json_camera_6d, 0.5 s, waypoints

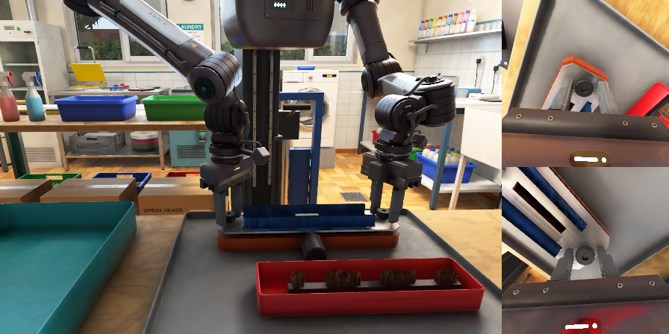R -46 100 674, 0 95 30, -59 25 -77, 38. L 282 96 684, 0 95 30, 45 27 -85, 38. Base. Camera 366, 0 -95 -31
{"right": {"position": [-0.046, 0.100, 0.674], "rotation": [0.809, 0.175, -0.561, -0.588, 0.249, -0.770], "gripper": 0.038}, "left": {"position": [0.282, 0.096, 0.684], "rotation": [0.892, -0.134, 0.433, 0.453, 0.269, -0.850], "gripper": 0.038}, "base": [0.000, 0.000, 0.000]}

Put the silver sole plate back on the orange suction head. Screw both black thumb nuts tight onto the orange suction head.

{"right": {"position": [-0.046, 0.100, 0.675], "rotation": [0.891, -0.142, 0.430, 0.453, 0.268, -0.850], "gripper": 0.038}, "left": {"position": [0.282, 0.095, 0.686], "rotation": [-0.005, -0.304, 0.953, 1.000, -0.001, 0.004], "gripper": 0.038}, "base": [0.000, 0.000, 0.000]}
